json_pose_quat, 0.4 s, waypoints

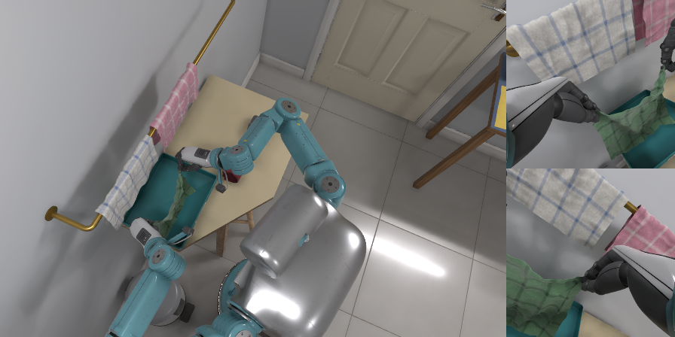R 492 -60 1092, 33 24 -91, 92 13 36, 0, tips 14 40 125, 22 50 125, 5 52 125. L 448 140 1092, 18 -32 -93, -98 -11 -16, 0, tips 12 -41 126, 22 -49 125, 4 -49 126. Base. Camera 122 270 2213, 16 -38 -91, -82 -57 10
{"right": {"position": [0.492, -0.060, 1.092], "rotation": [0.050, 0.626, 0.752, 0.201], "gripper": 0.000, "thumb": [0.014, 0.040, 0.125], "index": [0.022, 0.050, 0.125], "middle": [0.005, 0.052, 0.125]}, "left": {"position": [0.448, 0.140, 1.092], "rotation": [0.057, 0.724, -0.664, 0.180], "gripper": 0.000, "thumb": [0.012, -0.041, 0.126], "index": [0.022, -0.049, 0.125], "middle": [0.004, -0.049, 0.126]}, "base": [0.000, 0.000, 0.000]}

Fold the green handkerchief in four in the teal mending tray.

{"right": {"position": [0.496, -0.068, 1.086], "rotation": [0.048, 0.626, 0.751, 0.202], "gripper": 0.001, "thumb": [0.016, 0.054, 0.121], "index": [0.021, 0.042, 0.123], "middle": [0.005, 0.047, 0.123]}, "left": {"position": [0.450, 0.143, 1.087], "rotation": [0.055, 0.726, -0.657, 0.194], "thumb": [0.017, -0.058, 0.120], "index": [0.020, -0.041, 0.122], "middle": [0.005, -0.043, 0.123]}}
